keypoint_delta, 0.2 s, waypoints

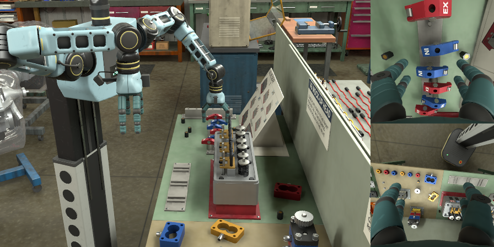R -153 432 1037, 0 100 0, -3 0 100, 112, tips 19 -66 131, 19 66 131, -19 66 131, -19 -66 131. L 123 753 1794, 0 100 1, 100 0 -8, 90, tips 19 53 131, 19 -53 131, -19 -53 131, -19 53 131. Base. Camera 831, -1 40 92, 100 2 0

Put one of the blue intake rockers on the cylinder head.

Rt500500500i500500500m500500500r500500500 L500514500505501498496501499t500500501i500500500m500500501r500500500 B500500500
